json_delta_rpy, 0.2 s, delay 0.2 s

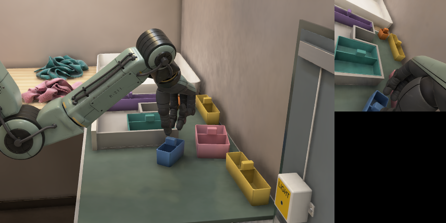R 596 120 111, 0 0 -100, 58 81 0, 24, tips 19 35 148, 30 78 150, 8 78 150, -13 48 80. Base. Camera 437 -825 528, 14 92 -37, 99 -15 1

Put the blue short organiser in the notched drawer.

{}
